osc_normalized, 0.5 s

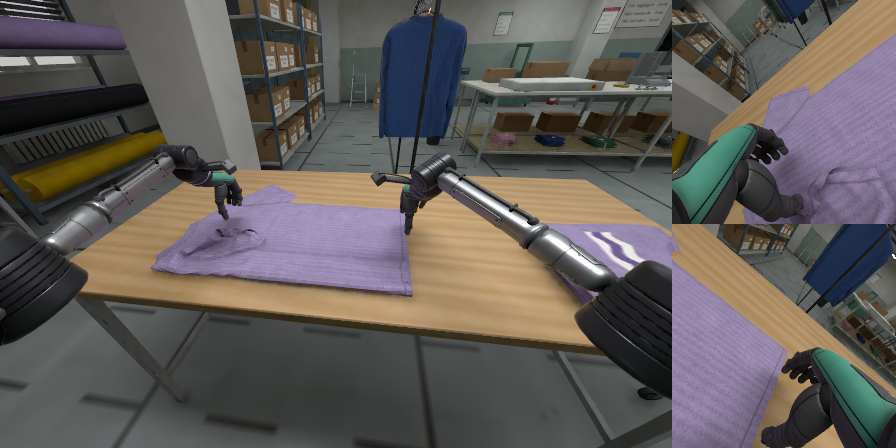R 752 -92 77, 7 0 -100, 100 -1 7, 76, tips 14 1 124, 21 92 125, 4 92 125, -13 93 122, -28 94 107. L 741 406 90, 3 1 -100, -100 0 -3, 56, tips 15 -11 125, 21 -82 125, 4 -82 125, -12 -83 121, -28 -85 109. Base. Head 8 24. Camera 178 13 453, 81 13 -57, 14 -99 -3

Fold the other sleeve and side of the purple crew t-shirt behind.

[0.027, 0.011, 0.060, -0.001, 0.027, 0.001, -0.59, 0.000, 0.000, 0.000, 0.000, 0.000, 0.000, 0.000, 0.000, 0.000, 0.000, 0.000, 0.000, 0.000, 0.000, 0.000, 0.000, 0.000, 0.000, 0.000, 0.000, 0.000, -0.17, 0.000, 0.000, 0.000, 0.000, 0.000, 0.000, 0.000, 0.000, 0.000, 0.000, 0.000, 0.000, 0.000, 0.000, 0.000, 0.000, 0.000, 0.000, 0.000, 0.000]
